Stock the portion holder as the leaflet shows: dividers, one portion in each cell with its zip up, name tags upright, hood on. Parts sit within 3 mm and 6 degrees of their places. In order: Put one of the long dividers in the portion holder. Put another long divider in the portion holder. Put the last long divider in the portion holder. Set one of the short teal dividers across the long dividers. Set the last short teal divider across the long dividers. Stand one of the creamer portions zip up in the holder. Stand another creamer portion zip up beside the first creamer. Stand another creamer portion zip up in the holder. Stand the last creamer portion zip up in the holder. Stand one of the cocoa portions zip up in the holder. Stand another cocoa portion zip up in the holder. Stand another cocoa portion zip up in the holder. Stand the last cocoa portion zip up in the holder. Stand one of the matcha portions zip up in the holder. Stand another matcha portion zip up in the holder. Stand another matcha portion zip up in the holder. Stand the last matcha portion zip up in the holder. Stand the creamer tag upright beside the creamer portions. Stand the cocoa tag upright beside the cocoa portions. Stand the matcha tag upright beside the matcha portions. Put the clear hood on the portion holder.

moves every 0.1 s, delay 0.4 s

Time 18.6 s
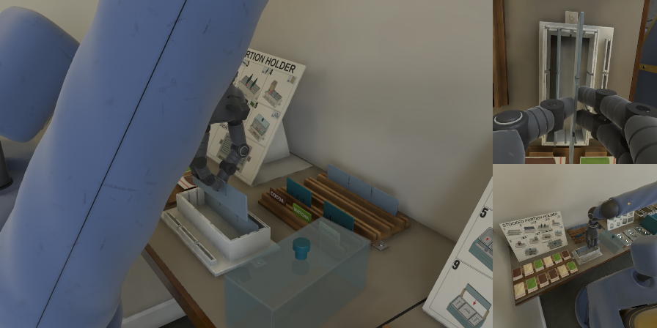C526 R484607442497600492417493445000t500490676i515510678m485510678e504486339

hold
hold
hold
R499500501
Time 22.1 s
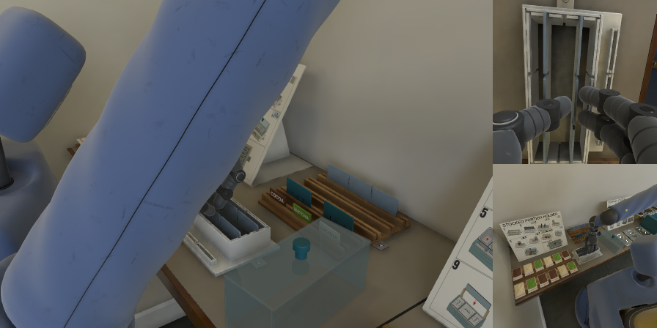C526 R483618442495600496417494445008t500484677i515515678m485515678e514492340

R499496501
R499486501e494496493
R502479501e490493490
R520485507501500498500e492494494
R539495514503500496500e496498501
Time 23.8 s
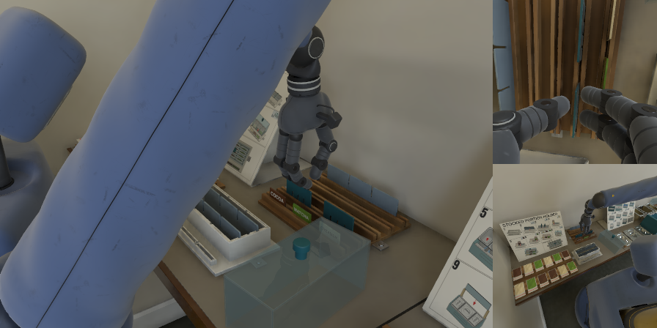C526 R536612460513599509417515446012t500482677i515516678m485517678e513492344

R528499510e506506507
R509499504e503503502
Re502501500
Rt500499500
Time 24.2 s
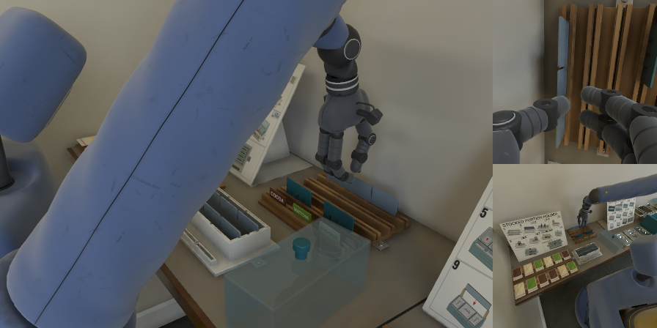C526 R557612467520597513419524447012t500482677i515516678m485517678e516495349

R499502501500500499500
R498510502
R497517503
R498519502
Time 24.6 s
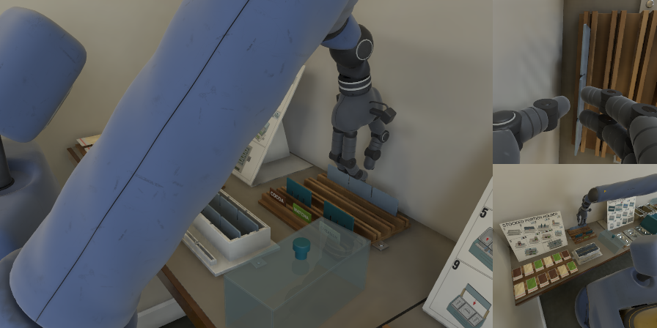C526 R560612468522597514419526447012t500482677i515516678m485517678e516496350

R498514501t500504500i500496500m500496500
R499510501t500505500i500495500m500495500
R499506501
R499503501t500505500i500495500m500495500
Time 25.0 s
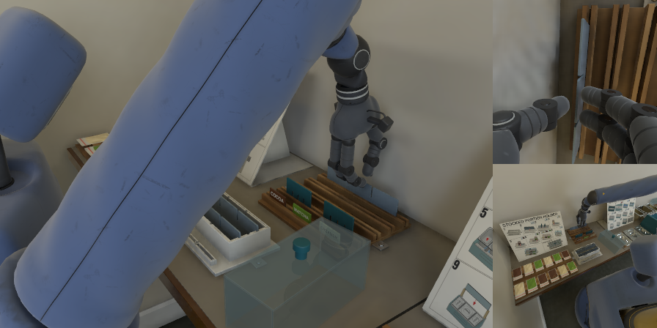C526 R560618468522596514419527447012t500482676i515516678m485517678e519498351

Rt500505500i500495500m500495500
Rt500499500i500499500m500499500
Rt500505497i500496498m500497498
R499498500t500511494i500493496m500493496
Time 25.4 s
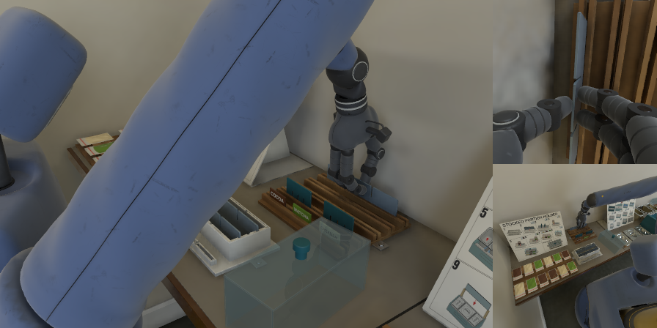C526 R560621468522596514419527447003t500487677i515511678m485512678e521499352

R497486499t500515493i500490495m500490495
R494472498
R488465497500500499500i500490496e482486490
R481467495m500490496e480485490
R468475492498500501500t500511495e483487490
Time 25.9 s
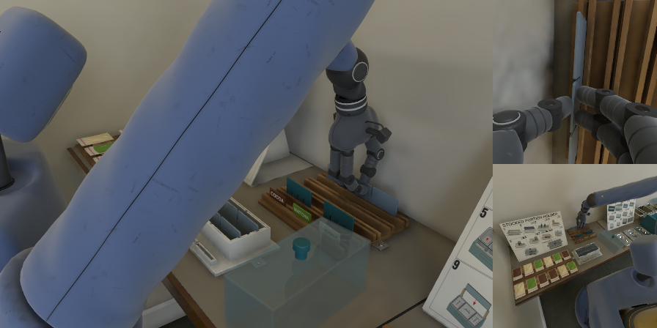C526 R559621468522596514419526447000t500488676i515510678m485510677e520498351

R458485489497500504500e486489492
R452494487496500505500e488491494
R451497486495500505500e490493495
R450499486494500506500e492495496
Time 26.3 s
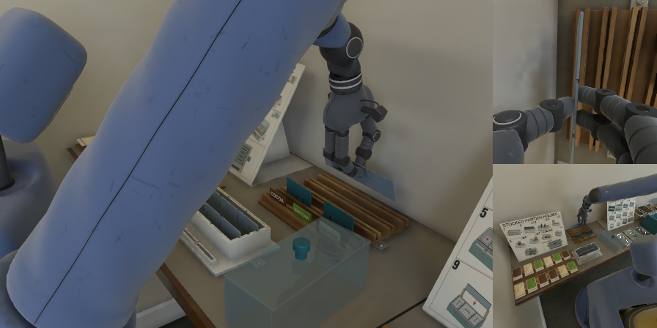C526 R553607466523596514419527447000t500490675i515510678m485510677e512492346

R450500486494500506500e493496497
R450500486495500506500e494496497
R450499486495500506500e495497496
R450499486494500506500e497498498
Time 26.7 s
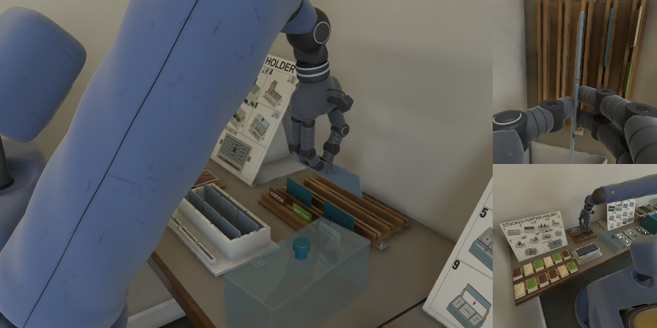C526 R533605460517598509418519446000t500490675i515510678m485510677e506488343

R450500485494500506500e498499499
R450500486494501506500e500500499
R452501486495501506500e502501499
R463508489496500505500e507504503
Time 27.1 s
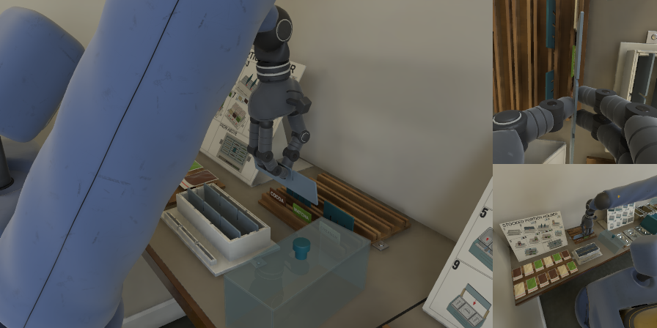C526 R511605453510600502417509445000t500490675i515510678m485510677e503486341

R476514494497500504500e511507506
R488512498
R495504500
hold
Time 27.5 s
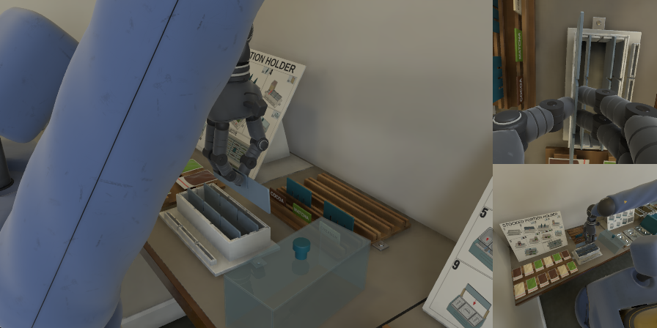C526 R491605446503600495416500446000t500490675i515510678m485510677e503486340

Ri500489495
hold
R499501500499500501500
R499503499499500502500
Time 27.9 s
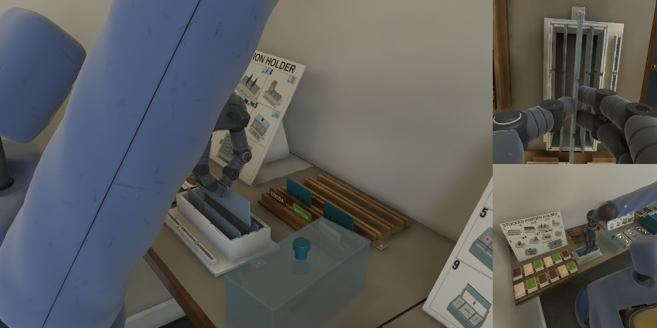C526 R487609445500600493416496446000t500490675i515510678m485510677e505487342

R499505500
R499507501
R498506502
R497503503
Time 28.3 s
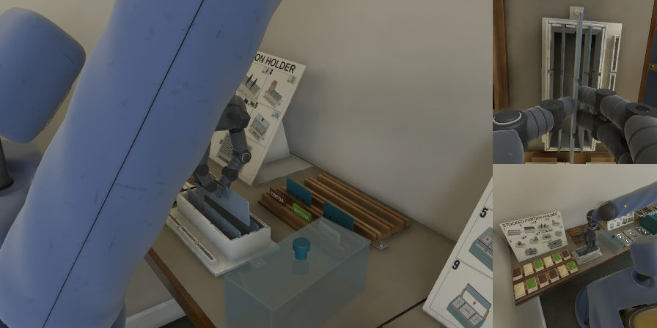C526 R486610445498600492416494446000t500490675i515510678m485510677e506488342

R497504503
R498507501
R500508500502499501500
R501507499504499502500
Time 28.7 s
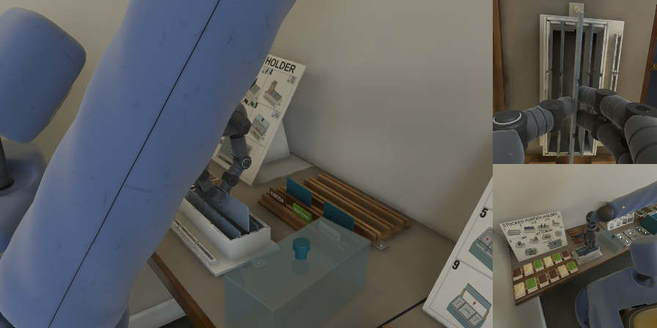C526 R486612445498600492416494446000t500490675i515510677m485510677e507489343

R500503499504500502500
R500500499
R499498500501500501500
hold
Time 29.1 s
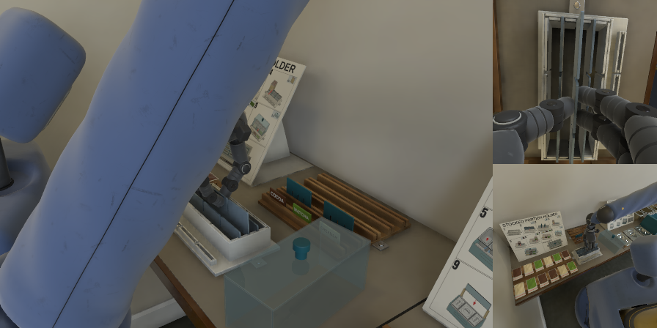C526 R486616445497600495417494445000t500490675i515510677m485510677e511491342

hold
Rt500508497i500492497m500492497
Rt500503499i500497499m500497499
Rt500499500i500501500m500501500
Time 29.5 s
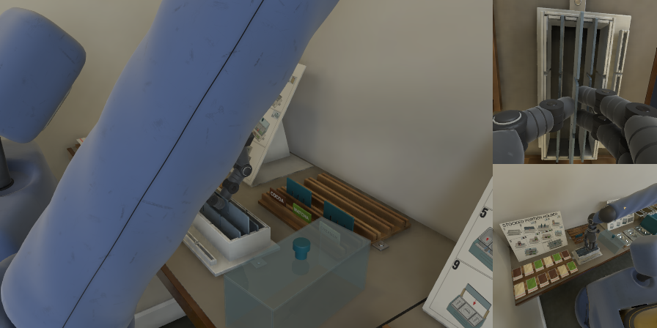C526 R487616444495600497417494445000t500490675i515510677m485510677e514493340

Rt500498500i500502500m500502500
Rt500497500i500503500m500503500
Rt500497500i500503500m500503500
hold
Rt500497500i500503500m500503500
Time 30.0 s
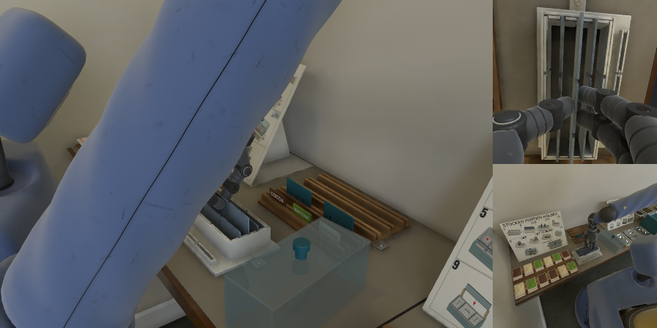C526 R487616444495600497417494445001t500488676i515512678m485512678e514493340

hold
Rt500498501
hold
R499499500t500499501
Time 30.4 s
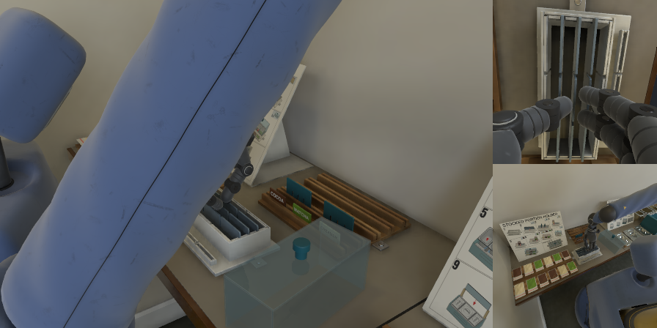C526 R487616444495600497417494445008t500484676i515515678m485515678e514493340

R499497500t500498500
R499491501t500498500
R503487501500500499500t500499500e492494495
R521491499e495495491
R540497497500500499500e502500489
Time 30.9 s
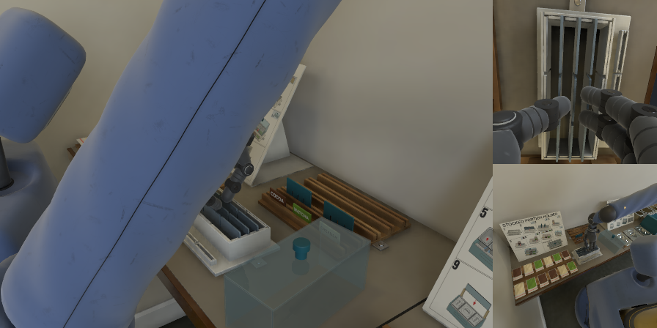C526 R487615444495600497417494445011t500483677i515516678m485516678e514492340

R551500496501500499500e506503489
R552500495e505503490
R551499496501500498500
R551499496
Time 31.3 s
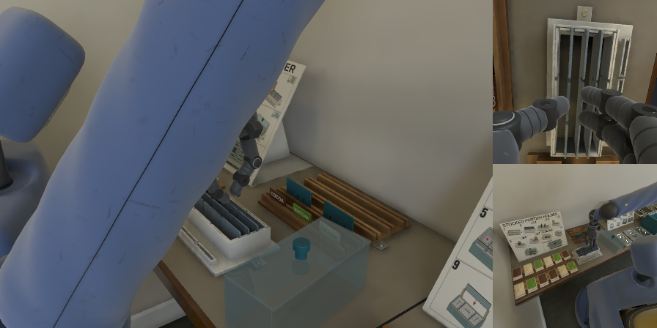C526 R496612444496600497417495445012t500482676i515516678m485516678e512491336

R551499496501500497500
R552500496e503502498
R552499496e502502501
R547499496501500497500e504503502
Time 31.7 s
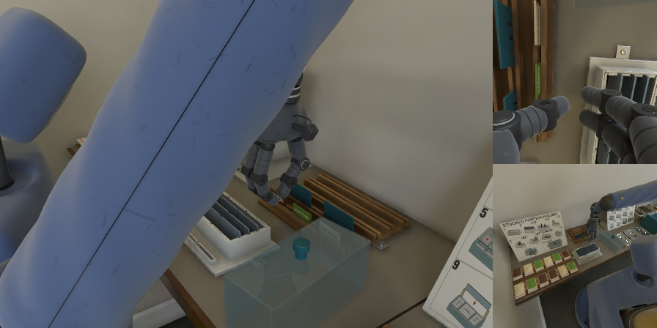C526 R519612442496600498417496445012t500482676i515516678m485516678e515493332

R529500498
R510499499
hold
hold
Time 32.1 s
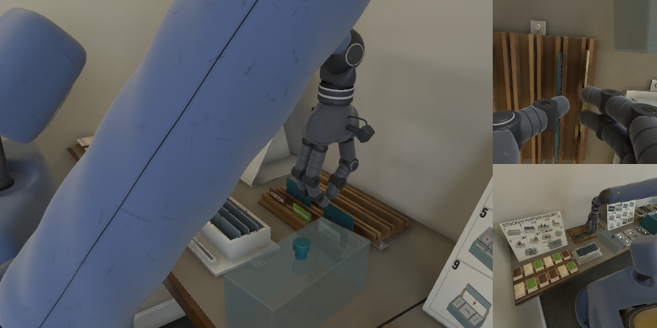C526 R541612440498600500417498445012t500482676i515516678m485516678e517494332

hold
hold
R497508502
R496517502499501500500
